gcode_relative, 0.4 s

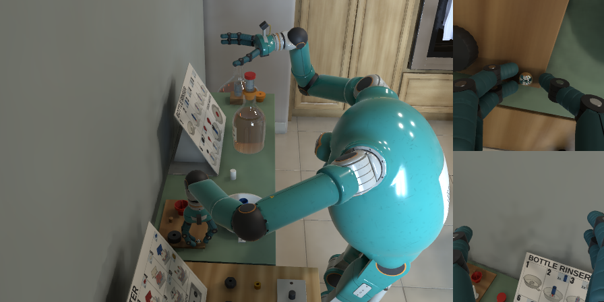R 521 -137 491, 83 55 -7, 55 -82 16, 126, tips 0 -75 146, 12 74 147, -12 74 147. L 491 286 27, 0 0 -100, -90 -43 -1, 23, tips 0 20 145, 12 -19 146, -12 -19 146. Base. Camera -11 1469 1269, 27 -77 -57, -95 -32 -1

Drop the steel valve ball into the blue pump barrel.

T2 G91 G1 X0.0 Y0.0 Z0.0 A0.0 B0.0 C0.0 S11.5
T2 M100 (thumb) 0.0 0.6 -0.8
T2 M100 (index) 0.0 4.7 0.0
T2 M100 (middle) 0.0 4.7 0.0
